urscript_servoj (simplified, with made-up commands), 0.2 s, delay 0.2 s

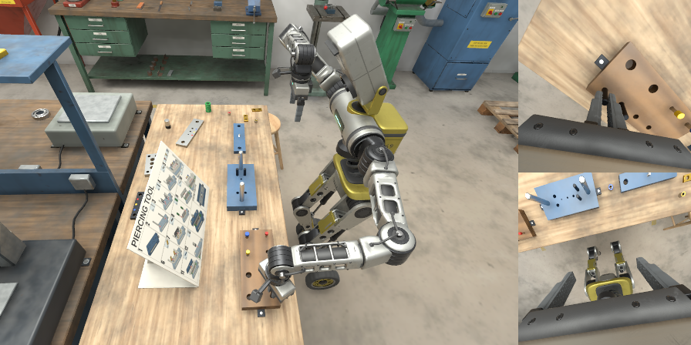R joints 128 25 -82 110 131 -98 91, 276 -45 333, 0 0 -100, 0 -100 0, 110. L joints 89 82 -96 83 91 -83 31, 396 529 68, 0 0 -100, 49 -87 0, 11. Torso joints 419. Base. Camera 507 833 921, -9 -68 -73, -100 7 5
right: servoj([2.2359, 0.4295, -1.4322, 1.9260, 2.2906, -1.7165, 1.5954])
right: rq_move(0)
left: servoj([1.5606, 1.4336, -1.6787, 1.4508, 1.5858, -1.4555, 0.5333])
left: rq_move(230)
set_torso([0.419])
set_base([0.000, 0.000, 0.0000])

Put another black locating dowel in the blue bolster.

right: servoj([2.2359, 0.4303, -1.4320, 1.9268, 2.2907, -1.7163, 1.5956])
left: servoj([1.6416, 1.4387, -1.5942, 1.4576, 1.5768, -1.6195, 0.5361])
left: rq_move(255)
